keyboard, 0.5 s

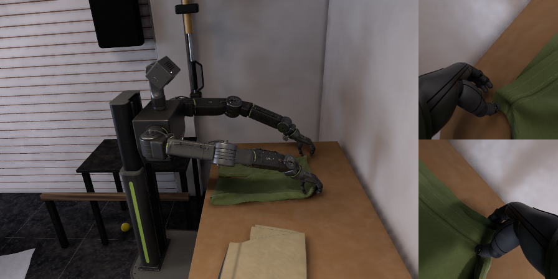R 386 863 1201, 14 99 0, 99 -14 3, 40, tips 12 13 105, 18 66 105, 3 65 105, -10 66 103, -24 68 92. L 457 862 1532, 13 99 -4, -94 14 31, 30, tips 13 -18 105, 18 -60 105, 3 -60 105, -11 -61 102, -23 -63 92. Base. Camera 888, -3 43 90, 100 8 0

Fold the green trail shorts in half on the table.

R> d4 r41 s4 q1 l1 z8 thumb 0 -6 0 index 0 5 0 middle 0 5 0 ring 0 6 0 little 0 4 0 L> d2 r33 w3 e2 l1 z8 thumb 0 4 0 index 0 -5 0 middle 0 -5 0 ring 0 -5 0 little -1 -5 1
